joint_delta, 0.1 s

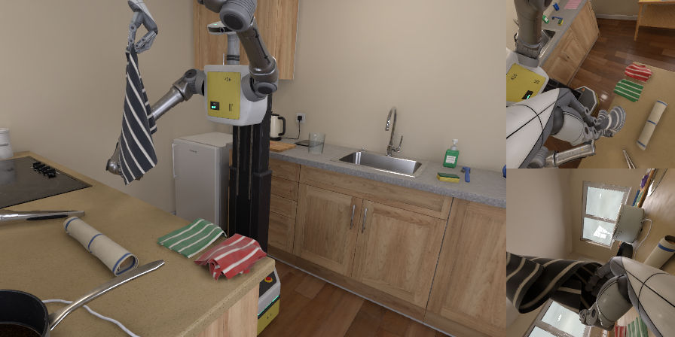R joints 48 26 -66 65 -138 -39 -58, 648 103 1120, -12 90 42, 99 13 0, 35, tips 14 25 134, 25 76 135, 6 77 135, -11 77 132. L joints 118 45 -77 76 125 -111 -143, 652 103 1483, 45 -22 -87, 79 -37 50, 0, tips 18 -45 135, 27 -55 136, 7 -55 136, -11 -52 132. Torso joints 888. Base. Camera 1222 1023 1400, -77 -58 -28, -61 79 4

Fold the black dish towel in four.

R500501500500500499501501t500500500i500500500m500500500r500500500 Lt502482494i496511495m500506497 B500500500
